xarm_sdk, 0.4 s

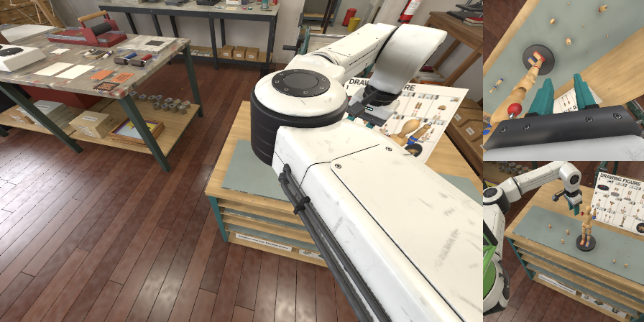R 888 -143 1077, 5 -5 -100, 71 70 0, 38. Base. Camera 518 194 1422, 62 -1 -79, -1 -100 0
arm.set_servo_cartesian([888.3, -143.4, 1077.5, 179.9, 4.3, 134.8])
arm.set_gripper_position(339)
base.move(0.0, 0.0, 0.0)

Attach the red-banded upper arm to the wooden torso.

arm.set_servo_cartesian([885.1, -118.4, 1008.1, 179.8, 1.3, 101.2])
base.move(-0.1, 0.0, 0.0)
